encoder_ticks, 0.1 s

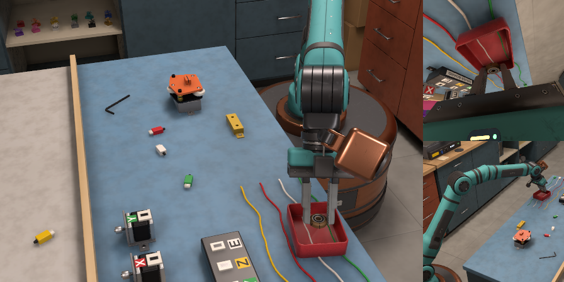R joints -27 30 71 5 50 -10, 942 476 59, 39 27 -88, -58 82 -1, 31. Camera 1588 763 698, -64 -52 -57, -62 78 -2
1735,2391,2859,2101,2614,1935,31

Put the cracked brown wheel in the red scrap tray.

1736,2393,2886,2102,2586,1931,1
